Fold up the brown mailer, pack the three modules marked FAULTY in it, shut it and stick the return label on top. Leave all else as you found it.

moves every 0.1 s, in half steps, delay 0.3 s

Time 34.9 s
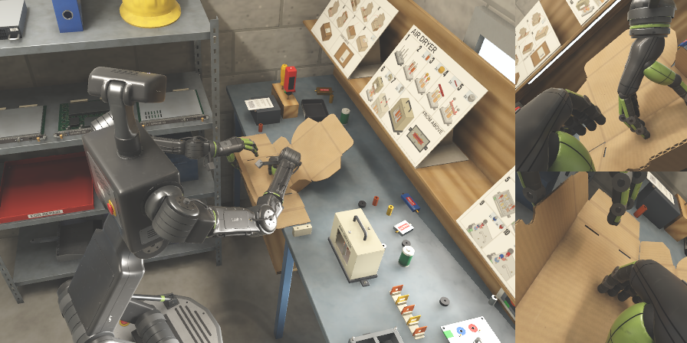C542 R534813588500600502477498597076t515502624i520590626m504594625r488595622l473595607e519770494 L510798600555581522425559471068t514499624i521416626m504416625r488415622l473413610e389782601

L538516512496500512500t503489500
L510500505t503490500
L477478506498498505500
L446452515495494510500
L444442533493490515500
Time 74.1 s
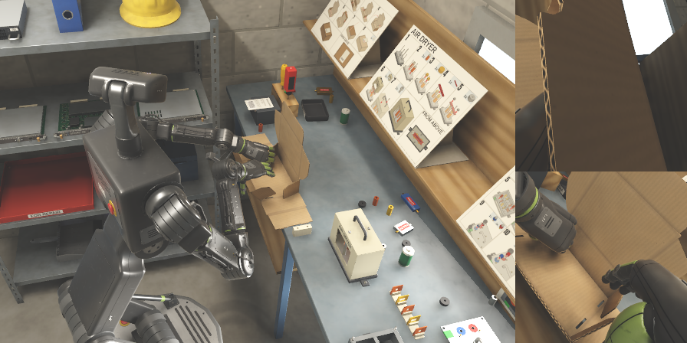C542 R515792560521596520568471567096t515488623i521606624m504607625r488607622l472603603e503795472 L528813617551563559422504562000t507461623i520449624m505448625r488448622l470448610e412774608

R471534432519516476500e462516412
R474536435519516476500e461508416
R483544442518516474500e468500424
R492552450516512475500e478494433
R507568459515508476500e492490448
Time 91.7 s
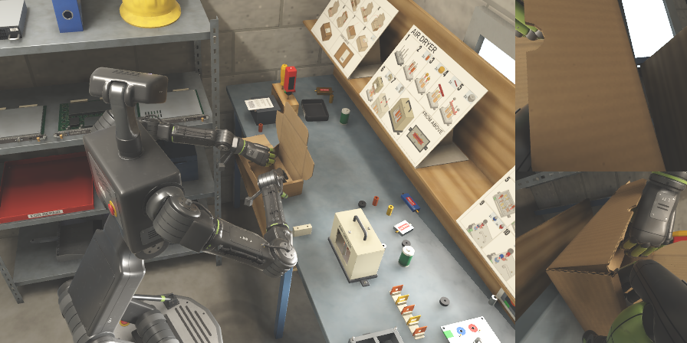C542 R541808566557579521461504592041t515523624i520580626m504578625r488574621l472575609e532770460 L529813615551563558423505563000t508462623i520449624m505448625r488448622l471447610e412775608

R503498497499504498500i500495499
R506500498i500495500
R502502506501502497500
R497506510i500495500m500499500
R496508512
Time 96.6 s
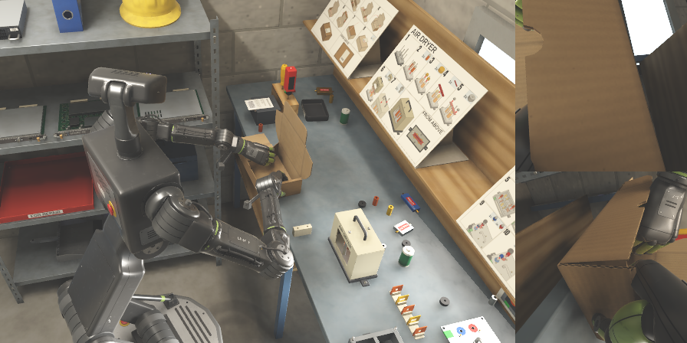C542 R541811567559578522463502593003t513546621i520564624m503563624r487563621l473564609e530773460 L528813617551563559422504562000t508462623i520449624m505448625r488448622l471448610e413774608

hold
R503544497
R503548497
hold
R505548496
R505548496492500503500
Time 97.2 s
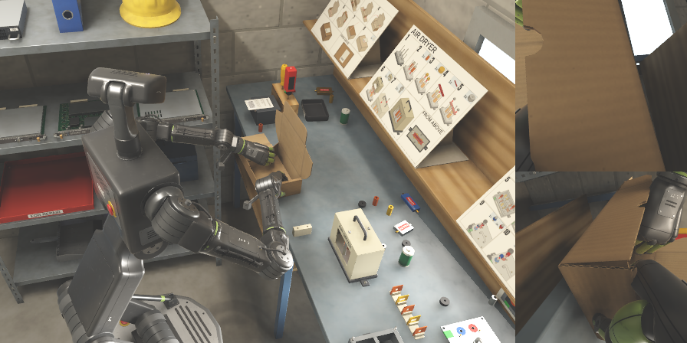C542 R541811567559577522463502593003t513546621i519564624m503564624r487564621l472564609e530774460 L528813617551563559422504562000t508462623i520449624m505448625r488448622l471448610e413774608

hold
hold
R505552496
R505556496
R505558496
hold
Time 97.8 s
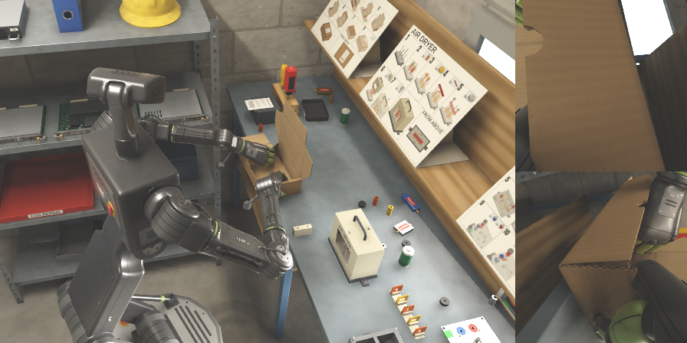C542 R541811567559578522463501593003t512546621i519564624m503564624r487564621l472564609e530774460 L528813617551563559422504562000t508462623i520449624m505448625r488448622l471448610e413774608

hold
hold
hold
R504554494
hold
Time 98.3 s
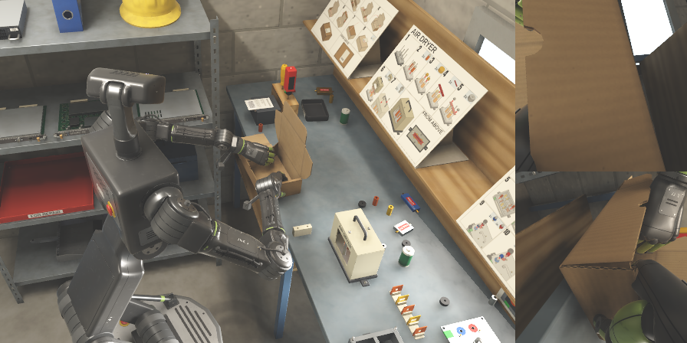C542 R541812567559578522463501593003t512545621i519564623m503564624r487564621l472564609e529774460 L528813617551563559422504562000t508462623i520449624m505448625r488448622l471448610e413774608

Rt508529483i501487495m501491496l500501500
Rt507522488i501491497m501493497r501497499
Rt507518491i501494498m501495498
Rt506515494i501496499m501496499r500498500
Rt506514495i500497500
Rt506512496i500498500m500497500
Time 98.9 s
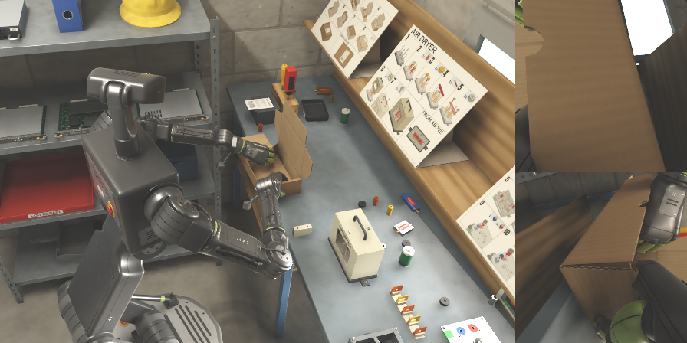C542 R541812567558578522463501593004t511545621i520563623m504563624r487563621l472565609e529774460 L528813617551563559422504562000t508462623i520449624m505448625r488448622l471448610e413774608

Rt506512496i500499500
Rt506511496m500498499
Rt506511496i501500500r500499500
Rt505510496
hold
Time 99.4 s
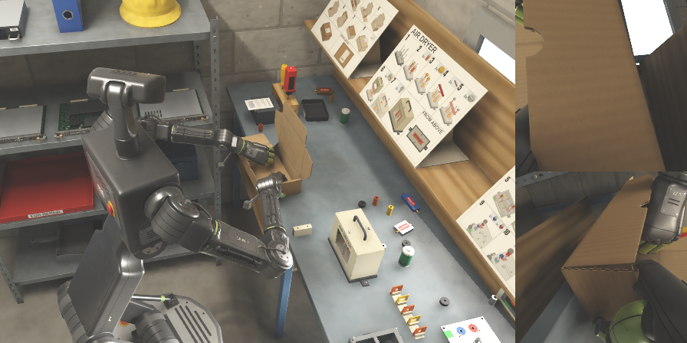C542 R541813567556580521463501593005t511543622i520563624m504563625r487563621l472565609e530774460 L528813617551563559422504562000t508462623i520449624m505448625r488448622l471448610e413774608

R506544494t505510497
R504538494496500495500 L496524501498500505500
R505528496497500497500i500501501 L498518501499500503500
R505518496497500499500i500500501r501498499 L500512500
R504510494499500498500 L502508495499500503500
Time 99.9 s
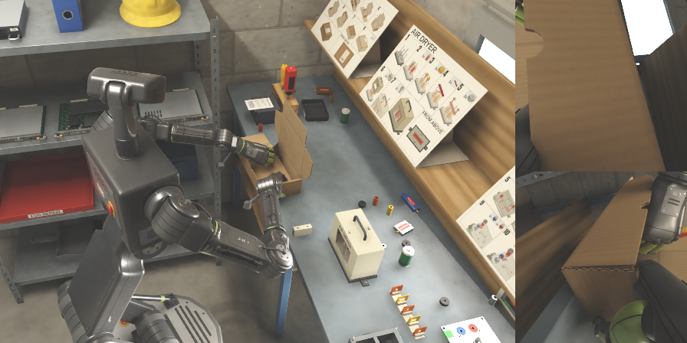C542 R541813567556580522463501593006t511543622i520563623m504563624r487563622l472565609e530774460 L528813617551563559422504562000t508462623i520449624m505448625r488448622l471448610e413774608

R508508482 L509506484500502500500
R511506466501502497500t504510496i500498499m500496499r500499500 L516504469
R515506452501504497500 L522504454498504501500
R516506445500506500500 L523504447499506503500
R516506443500506500500m500496499r500498499 L525504446501506502500
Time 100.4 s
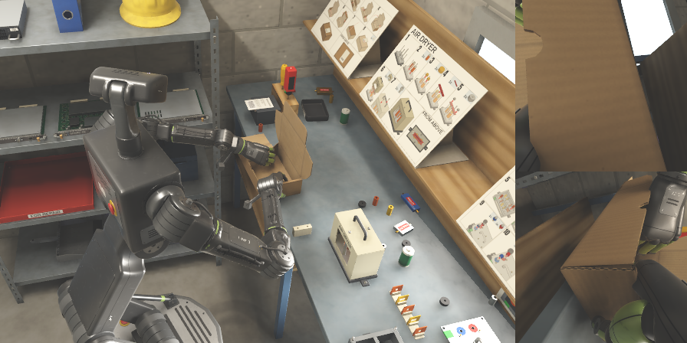C542 R541813566556580521463501593006t512543622i520564624m504564624r488563621l472565609e530773459 L529813616552562559423504563000t508462623i520450624m505448625r488448622l471448610e413775607

R515506446500506500500 L525504446500506500500
R515504446499504498500 L523502447498506501500
R513504448499504498500 L523502451498506501500
R509504467 L514502469
L504502488
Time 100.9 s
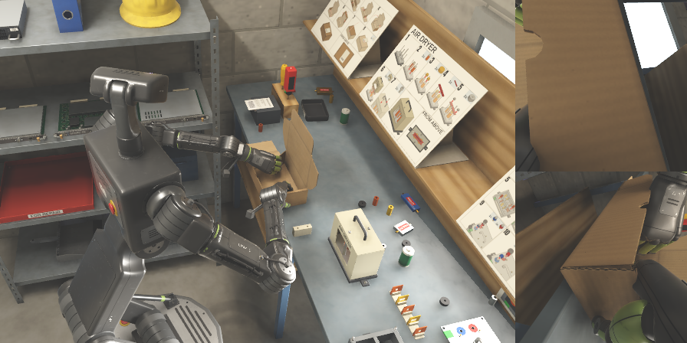C542 R546813553557580518469501595006t512543622i520564624m504564625r488563621l472565609e530772447 L536813603554562557426504567000t509462623i520450624m505448625r488448622l471448610e419779603

hold
hold
R501496497499502509500t502505499i500499500m500498500r500499500 L499498498t504490497i500504498m500502499r500501499l500501500
R504488499496504518500t500501500i500501500m500500501r500501500 L499494498t500501500i500501500m500501500r500501500l500501500
R504480501495502523500t500498500i500502500m500502500r500502500l500502500 L500488500t500502500i500498500m500498500r500498500l499498500
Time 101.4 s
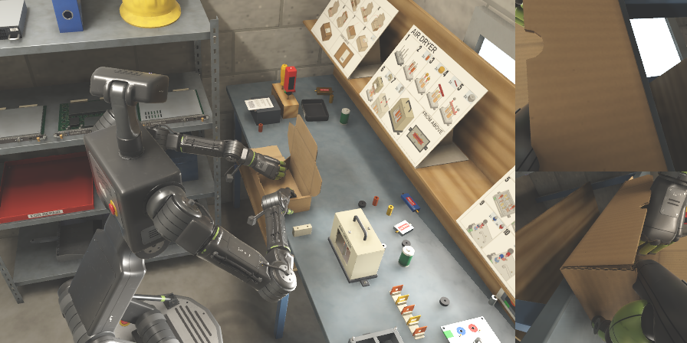C542 R548813546558580516471502596006t512543622i520564624m504563625r488563621l472565609e530771440 L539813597556562555427504569000t509462623i520449624m505448625r488448622l472448610e422780601

R500476500495502523500t500496499i500504500m500504499r500504500l500505500 L498484501t500504500i500496500m500496500r500496500l501498499
R500474500495504523500t501483500i500511501m500511499r500510500l500511500 L497484499t502509500i500487500m500487500r500489500l500485500
R501474502494504524500t502469501i500523501m500518500r500516501l499520500 L497486499t504521500i500480501m500477500r500478500l499476500
R503472501494504524500t502474502i500517501r500513500l501513500 L498484501t505524500i500473501m500474500r500474500l499475500
R503468501494504525500i501507500r500510500 L496480501t504517500l499483500
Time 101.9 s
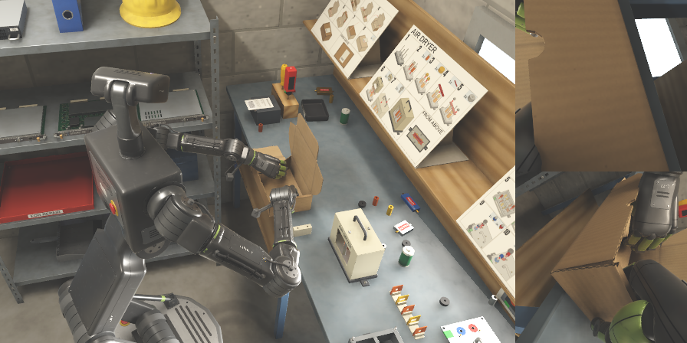C542 R548810546544589512472501596011t512540623i520567624m504566625r488566621l472567609e533767442 L539812597555563555428504569003t508465624i521447624m505446625r488446622l472447610e422779601

R503458503494506530500t501495500i501498500m500503500l500503500 L493466498i500489500m499491500r500490500l502489499
R502448506493508532500t501498500 L488452496r500496500
R500448513492506531500i500499500 L486442497
R498454524495506527500 L482440498498498501500
R490472548496504518500 L477448500494494502500t501499500
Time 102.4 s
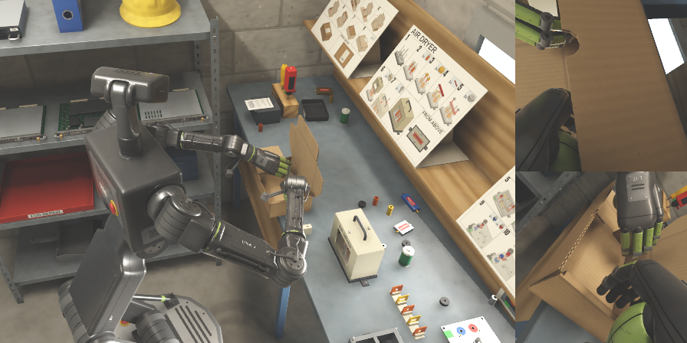C542 R548802546521598505477500597059t514511624i521585625m504584625r488584622l473585609e536762446 L539806597555563555427504569059t514491624i521417626m505417625r488417622l471416610e422778603

R484492567497502510500 L469462503488490502500
R484518567e493502568 L462478507481486505500
R486544556e487510553 L456490507477482506500
R489570536 L452496509475478507500
R493586515 L452500509472478506500
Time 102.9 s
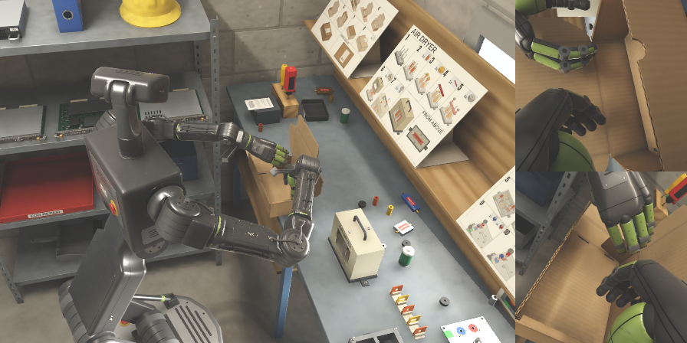C542 R546793557500600500481500598060t515509624i521584625m504584625r488585622l472587609e538758461 L533793596553566554424507565060t515491624i521416626m504416625r487415622l473413609e419774607

R497576503 L453502511472478506500
R497556499 L455500510473478508500
R499538498 L453500511475478507500
R499532496 L451502511473478508500
R500534494i500502500 L453504512473478508500
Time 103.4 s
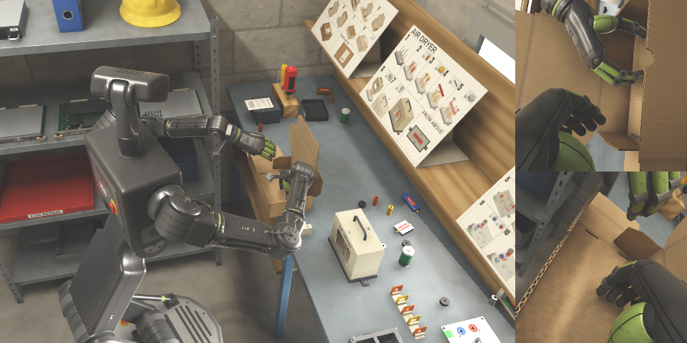C542 R544811566500600500481500598060t515509624i521584625m504584625r488585622l472587609e534764469 L520793599539581544413516546060t515491624i521416626m504416625r487415622l473413609e410774608

Ri500503501m500501501 L459504515473478508500
Ri500504501 L456506514473478508500
Rt500503501m500502501 L456504514472480506500
Rt500504501i499506501 L456504514472478506500
Rm500503501 L454504514473478508500
